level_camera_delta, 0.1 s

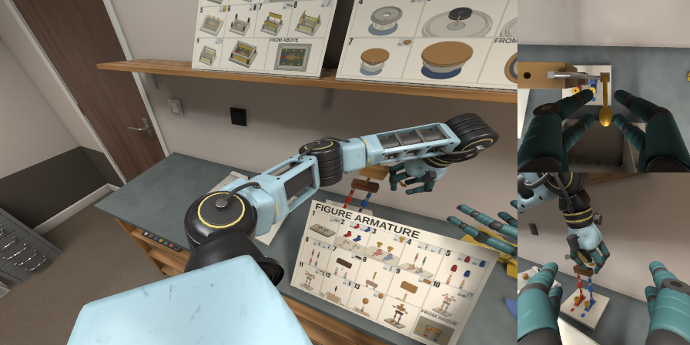R 511 314 246, -10 8 99, 100 0 10, 112, tips 19 -66 131, 19 66 131, -19 66 131, -19 -66 131. L 458 376 410, 7 95 32, 93 5 -35, 26, tips 18 21 131, 19 -21 131, -19 -20 131, -19 21 131. Base. Head 72 38. Camera 651, 0 62 78, 100 0 0

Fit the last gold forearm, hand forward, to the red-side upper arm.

R500500500t500500500i500500500m500500500r500500500 L500495498500500500501t500500500i500500500m500500501r500500500 B500500500
